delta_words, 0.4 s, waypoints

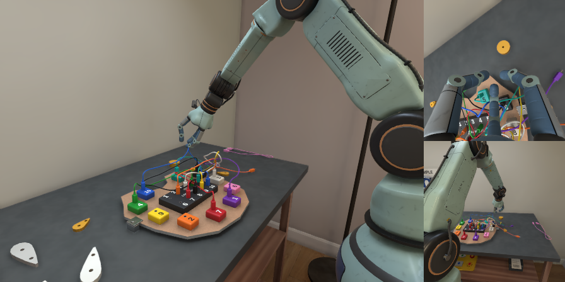R -86 253 889, -49 85 21, 87 49 5, 23, tips 0 -19 147, 17 10 147, -17 9 147. Base. Camera 1143, 1 27 96, 100 -3 0

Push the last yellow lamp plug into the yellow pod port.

R right 7 down 48 away 34 tipnear 7 cw 13 tipleft 9 open 1t500500501i500500500m500501500
